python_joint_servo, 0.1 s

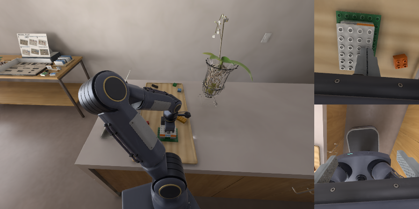R joints -41 18 1 59 -17 115 36, 368 -78 446, 0 0 -100, 0 -100 0, 110. L joints -13 -25 -62 130 -45 53 -43, 149 448 80, 0 1 -100, -30 -95 -1, 0. Torso joints 580. Base. Head 76 44. Camera -9 81 678, 17 70 -70, 97 -24 0
right.servo_j([-0.715, 0.319, 0.016, 1.035, -0.291, 2.011, 0.635])
right.gripper.move(0.110)
left.servo_j([-0.218, -0.429, -1.089, 2.272, -0.788, 0.925, -0.753])
left.gripper.move(0.000)
torso.move(0.580)
base.move(0.000, 0.000, 0.000)
head.move(1.326, 0.769)

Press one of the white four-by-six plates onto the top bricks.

left.servo_j([-0.205, -0.448, -1.064, 2.267, -0.772, 0.964, -0.763])
left.gripper.move(0.005)
